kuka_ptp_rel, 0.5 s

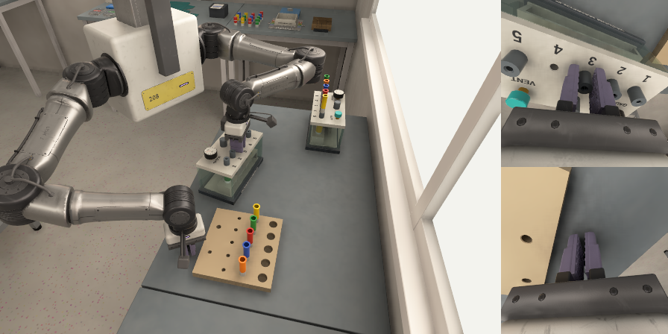R joints 78 54 -95 107 -102 78 -97, 487 -279 15, 0 0 -100, -47 -88 0, 7. L joints 87 22 -87 120 88 -92 -54, 386 20 140, 0 0 -100, 47 -88 0, 17. Torso joints 319. Base. Camera 928 -518 739, -50 55 -67, 74 68 1

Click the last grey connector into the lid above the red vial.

R: PTP_REL {A1 -0.04, A2 -0.02, A3 -0.01, A4 -0.05, A5 -0.03, A6 -0.04, A7 -0.02}
R: GRIP(0.0)
L: PTP_REL {A1 0.03, A2 -0.15, A3 0.00, A4 -0.19, A5 0.03, A6 -0.09, A7 0.34}
L: GRIP(32.5)
